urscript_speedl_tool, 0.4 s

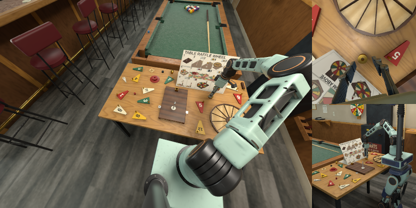R 470 691 522, 0 100 0, -67 0 -75, 60. Base. Camera 750, 0 86 52, 100 0 0

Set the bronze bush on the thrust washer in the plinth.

speedl(in_tool([0.006, -0.011, 0.072, 0.00, 0.00, 0.00]), a=5)
rq_move(143)
set_base([0.000, 0.000, 0.000])
